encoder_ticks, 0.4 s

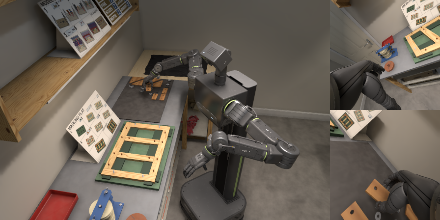R joints 85 127 -108 90 104 -32 -19, 195 -694 110, -1 0 -100, 89 -45 -1, 33, tips 12 15 105, 20 61 105, 5 61 105, -8 35 47, -18 35 43. L joints 136 92 -120 129 84 -69 23, 421 330 285, 0 0 -100, -96 26 0, 81, tips 13 10 103, 18 -89 104, 3 -90 105, -11 -90 102, -24 -88 86. Torso joints 780. Base. Camera 896 991 1243, -36 -72 -60, -88 47 -3
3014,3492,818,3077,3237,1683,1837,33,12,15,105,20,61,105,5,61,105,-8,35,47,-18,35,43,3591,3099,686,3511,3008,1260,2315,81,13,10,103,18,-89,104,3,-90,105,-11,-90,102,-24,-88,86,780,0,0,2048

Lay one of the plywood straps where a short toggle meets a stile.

2968,3386,854,3177,3159,1709,1923,18,13,33,101,19,52,103,4,53,102,-8,35,47,-18,35,43,3591,3100,686,3511,3009,1260,2314,81,13,10,103,18,-89,104,3,-90,105,-11,-90,102,-24,-88,86,780,0,0,2048
